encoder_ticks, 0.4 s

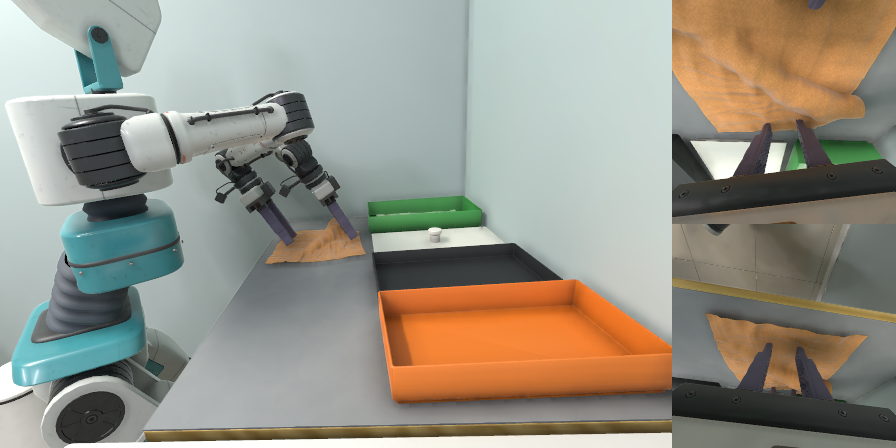R joints 96 -3 -106 101 -107 96 -40, 416 6 29, 41 -29 -87, 58 82 0, 40. L joints 91 5 -102 81 -112 64 -117, 563 -75 28, 43 -17 -88, 36 93 0, 43. Torso joints 290. Base. Camera 55 -843 330, 50 82 -29, 84 -54 -9
3138,2010,844,3197,835,3142,1597,40,3084,2106,889,2974,772,2775,721,43,290,0,0,2048

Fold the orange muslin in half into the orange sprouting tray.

3122,2006,826,3191,818,3128,1604,40,3066,2100,881,2957,767,2744,680,40,290,0,0,2048
